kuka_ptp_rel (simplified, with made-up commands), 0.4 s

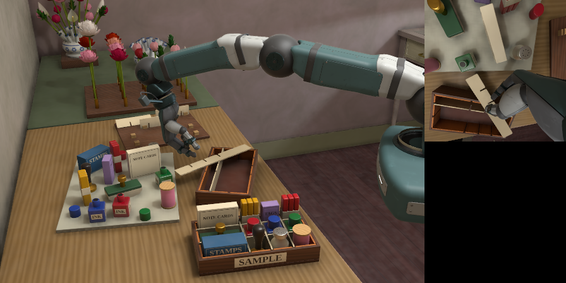R joints 8 73 35 99 16, 614 -55 75, -84 29 -46, 39 -28 -88, 6, tips 15 31 125, 15 62 125, 7 44 74. Torso joints 618. Base. Camera 271 1002 637, 24 -87 -44, -97 -25 -2

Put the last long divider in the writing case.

PTP_REL {A1 0.01, A2 4.89, A3 -4.78, A4 1.27, A5 0.09}
